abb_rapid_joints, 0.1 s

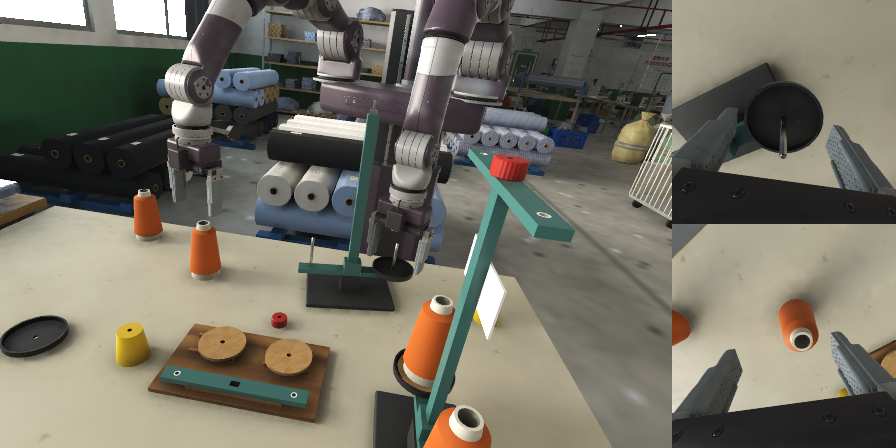R joints 9 61 15 67 0 38 0, 551 -267 158, 0 0 -100, 15 99 0, 94. L joints -10 51 33 85 0 10 0, 428 126 94, 0 0 -100, 17 98 0, 94. Torso joints 832. Base. Camera 1098 233 460, -85 -31 -42, -38 92 10
T_ROB_R: MoveAbsJ [9.0,61.1,14.7,66.5,0.1,37.5,-0.4], vmax, fine, tool0;
T_ROB_R: g_MoveTo 94.0;
T_ROB_L: MoveAbsJ [-9.6,51.0,32.9,85.4,-0.1,10.4,-0.3], vmax, fine, tool0;
T_ROB_L: g_MoveTo 94.0;
Set_torso [832.1];
Set_base [0.0,0.0,0.0];

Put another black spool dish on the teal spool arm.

T_ROB_R: MoveAbsJ [9.0,61.1,14.7,66.6,0.1,37.5,-0.3], vmax, fine, tool0;
T_ROB_L: MoveAbsJ [-7.3,43.7,32.2,90.3,-0.1,13.5,-0.7], vmax, fine, tool0;
